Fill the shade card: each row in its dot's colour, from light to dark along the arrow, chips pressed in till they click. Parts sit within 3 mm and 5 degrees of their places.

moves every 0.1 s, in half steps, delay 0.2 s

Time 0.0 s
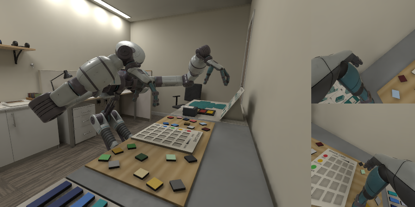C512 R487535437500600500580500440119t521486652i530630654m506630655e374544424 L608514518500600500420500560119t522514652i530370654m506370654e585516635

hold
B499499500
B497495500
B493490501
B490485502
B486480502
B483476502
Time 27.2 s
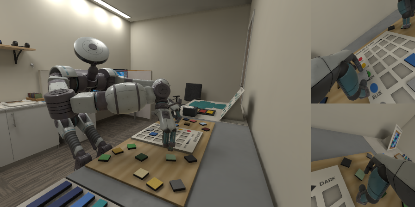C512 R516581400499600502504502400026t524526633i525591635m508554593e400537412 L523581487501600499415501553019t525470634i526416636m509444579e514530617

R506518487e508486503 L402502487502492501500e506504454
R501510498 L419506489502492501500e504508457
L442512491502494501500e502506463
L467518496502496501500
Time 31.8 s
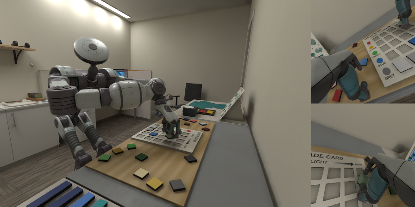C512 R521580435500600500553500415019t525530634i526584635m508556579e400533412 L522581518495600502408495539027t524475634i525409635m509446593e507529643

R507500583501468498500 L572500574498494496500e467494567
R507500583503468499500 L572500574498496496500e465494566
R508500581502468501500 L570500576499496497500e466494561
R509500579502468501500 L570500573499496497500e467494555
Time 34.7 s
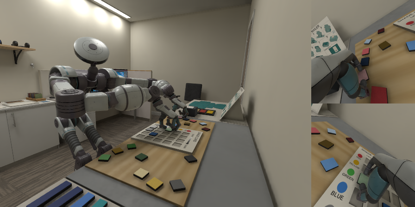C512 R524587471500600500589500454021t525530634i526585635m508556579e405537416 L554590550500600500405500532018t524468635i526414636m509446593e493529669

R475476506506500509500t500496500i499505500m500499506 Lt500500498i500504498m500500496
R456490510507500512500m500498509 Lt500497499
R462514507504500509500m500499509 Lt501496499i501504499m500500496
R486534503m500500507 Lt501496499i501505499m500500496
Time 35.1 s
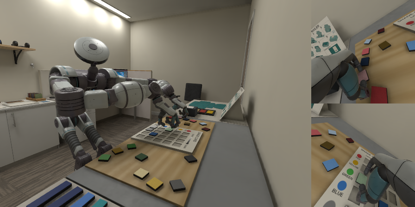C512 R519583472494600504588507454026t525526634i525590636m508554585e404535414 L554590550500600500405500532019t524470633i525416635m509446589e493529669

R498542503 Lt500495499i501506499m500500496
R501536503m500500503 Lt500495498i501507498m500500496
R498534503
R498524503i499503504 L503500499m500500496
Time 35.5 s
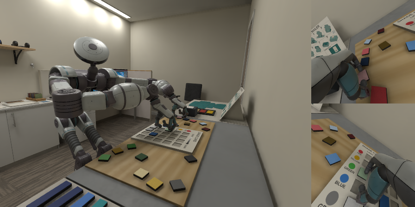C512 R517587472494600504588507453026t525525634i525589633m508554592e403537414 L554590550500600500405500532019t525470634i526416636m509446585e493529669

R498494503 L504488498
R496464500501502506500t500501499i499504505 L503474495500502500500
R485460483501512503500i499504504 L500464478m500499498
R469470463499522502500i500500499 L495462459500502500500
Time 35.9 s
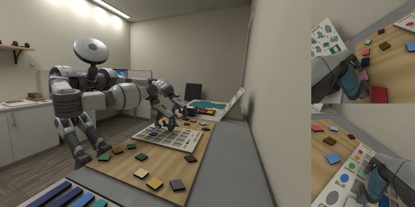C512 R517584473493600504588508453027t525525634i524591636m508554593e403536414 L554588550500600500405500533019t525470634i526416636m509446580e493529669

R451490443497528501500 L493470429500504500500e537498443
R441498425498530499500i500498498 L494482409500504500500e544498426
R433502415498532499500 L494492394500504500500e549502412
R428502412496532500500 L493498391500504500500e547508404
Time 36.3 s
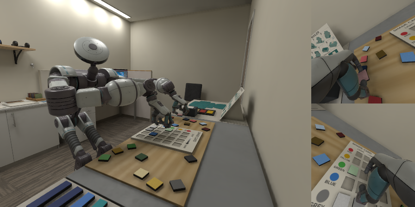C512 R508580462495600504578506437026t525526633i525591635m508554593e395533409 L553581537500600500406500535019t525470634i526416636m509445579e500528659

R427498413496532500500 L493498389501506498500e543508402
R426500415496532500500 L492500390501506498500e538508403
R427500413496532500500 L493500389500504500500e533506403
R430500413496532500500 L493500389498504499500e528506400
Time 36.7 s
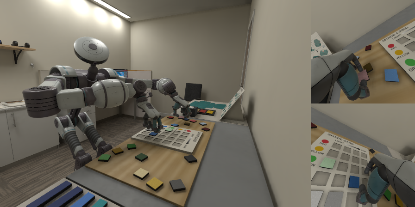C512 R493580444498600503561504421026t525526633i525591635m508554593e379533401 L551581514500600500408500538019t525470634i526416636m509445579e509529639

R430500415498532499500 L493500389498504499500e524506399
R434502420498532499500 L492500390500504500500e518506400
R445512434496530500500 L492500390500504500500e514504395
R460520451496526500500 L492500390499504497500e509504397
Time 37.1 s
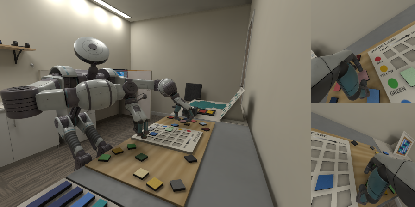C512 R478581426500600502541502409026t525526633i525591635m508554593e364533396 L550581490499600500409499541019t525470634i526416636m509445579e514531617

R478524474497516501500 L492502393499506497500e505502403
R492520490 L493502399e501500406
R498514499 L496506417498504499500e497502422
L496512438498504499500
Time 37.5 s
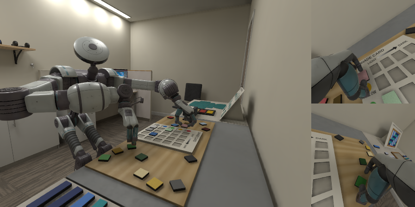C512 R472585419500600500529500404026t525526633i525591635m508554593e359535396 L548581468499600501410499544019t525470634i526416636m509445579e515531595

L499516468
L499518490
L501510498
L500504500
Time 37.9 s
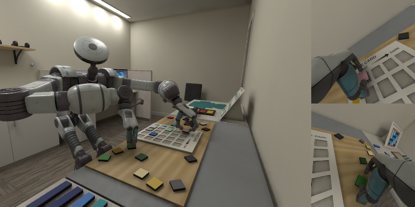C512 R472586419500600500529500404026t525526633i525591635m508554593e359535396 L547584459500600501411499545019t525470634i526416636m509445579e515532587

hold
hold
R500506500 L500508500
R500514500500498500500 L499514502
R500520500 L497516501
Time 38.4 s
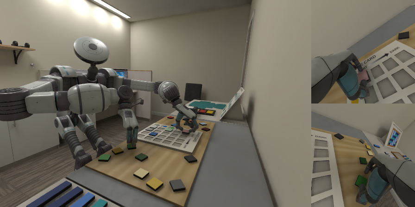C512 R472586419500600500530500404026t525526633i525591635m508554593e359535396 L547585459500600500411500546019t525470634i526416636m509445579e515533588

R500518500 L500510500
R500512500 L500508500
R499508502 L500508500
L500506500
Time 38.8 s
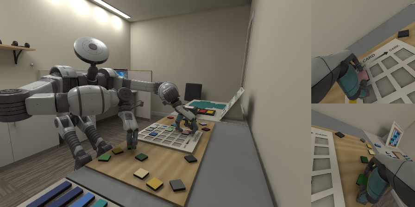C512 R472589419500600500530500405026t525526633i525591635m508554593e359536396 L547588459500600500411500546019t525470634i526416636m509445579e515534588

hold
hold
Rt499502500i500498500 Lt500496498i501505498
Rt500505500i501495500 L500504500t500499500i500502500
Rt500508500i501492500 L500502500t500501500i500499500
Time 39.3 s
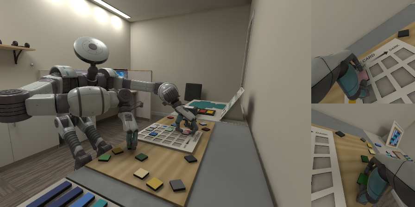C512 R472590419500600500530500405025t524526633i525590635m508554593e359537396 L547588459500600500411500545019t525470634i526416635m509445579e514535588

Rt500509500i501495500 L500498500
Rt500497500i499500500 L500486500501500503500t500502500i500499500
Rt500499499i500498499m500500499 L499472502503500507500i500498500
R501502498t501501498i501496498m500500496 L482474517505500510500t500504500i499495500m500501505e504478509
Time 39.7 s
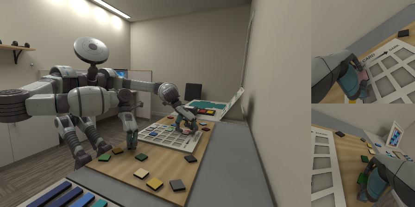C512 R472590419500600500530500405019t524531634i525586636m508554593e359537396 L547587459499600500411499546021t525471634i526415635m509445579e515534588

Rt500501499i500497499 L464490531507500512500i499495500m500502509
Rt500503499i500496499m500500496 L471516527505500508500m500502509
Rt500504499i501495499m500500496 L491534511m500500508
Rm500500496 L499542502m500499505
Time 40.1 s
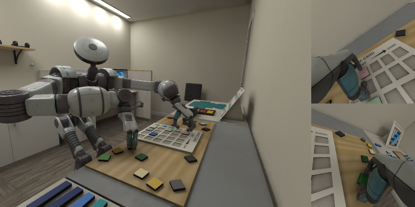C512 R472590419500600500530500405019t524530633i525585635m508554589e359537396 L542585464493600503411492545026t525475634i525410636m509447587e515532590

Rt500505498i501493498m500500496 L498538499m500499503
L496536500
R503500499t500505498m500500496 L496526500i499497504m500500501
R503488499 L497496501e500486496
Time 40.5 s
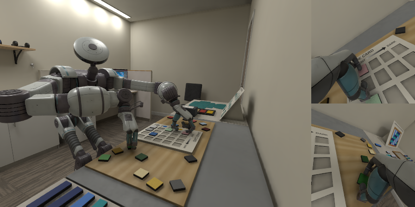C512 R472589419500600500530500405019t525530633i526585635m508554584e359537396 L542588464494600502411494545026t525475634i525411632m509446592e515534591

R506474499500498500500m500501497 L497466505504504505500i499496505e503472499
R516464508500488500500 L496460526502512501500
R528462523500476500500 L493470552499522497500i500501500
R547468537500468500500 L490486583498528496500t499499500i500502499
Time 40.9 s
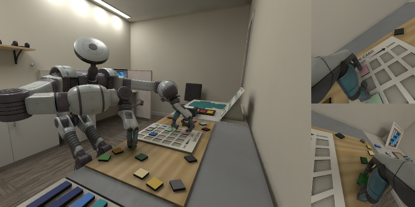C512 R473585419500600500534500406019t525530633i525585635m509555580e359535396 L541583465493600503413493549028t525475634i524408637m509446593e515531593

R563482547500464500500m500501499 L487496606497532498500
R573492553500462500500 L485502616497532498500i500500499e485498642
R577496554501462498500 L485504614495532497500i500500499
R578500557501460498500 L485510595495530497500
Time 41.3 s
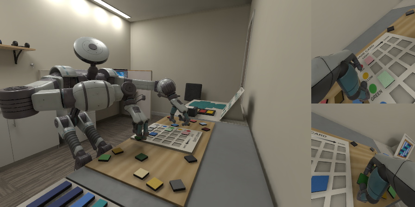C512 R484581427499600500553500415020t525530633i525585635m508556579e365533397 L539581483497600503423496564026t524474634i525409636m509446593e515532611

R576500556501460498500 L490520572497528498500
R575500553501462498500 L494522539
R570502550501462498500 L499522516501506503500
R559510542501464498500
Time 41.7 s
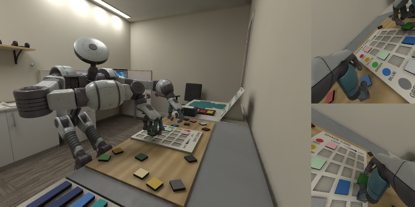C512 R502580440499600500577500436020t525530633i525585635m508556579e379533401 L537584501501600500438501579026t524474634i525409635m509446593e509533637

R543514530502468497500 L500504500
R523518517502480497500
R508518505 L500500500
hold
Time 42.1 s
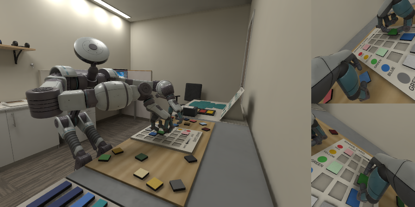C512 R511583447499600500589500455020t525530633i525585635m508556579e385535404 L537586501500600500439500579026t524474634i525409635m509446593e509533637

hold
hold
hold
R497508501 L500508500
R497516501 L502516501
